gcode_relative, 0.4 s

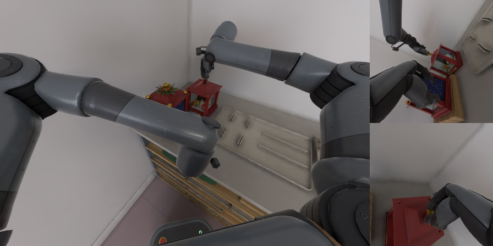R 718 -231 219, 1 -1 -100, 100 -2 1, 13, tips 16 30 123, 25 59 125, 6 60 125, -14 43 56. L 457 -85 146, 61 21 -76, -74 48 -46, 17, tips 17 -23 124, 25 -69 125, 6 -44 75, -13 -40 67. Base. Camera 129 -15 517, 68 -13 -72, -18 -98 0

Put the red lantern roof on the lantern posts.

T1 G91 G1 X0.5 Y-0.3 Z-3.2 A0.0 B0.0 C0.0 S15.5
T1 M100 (thumb) -2.4 -22.5 6.4
T1 M100 (index) 1.0 14.3 5.1
T1 M100 (middle) 0.0 10.2 4.4
T2 G91 G1 X0.0 Y0.0 Z0.0 A0.0 B0.0 C0.0 S16.6
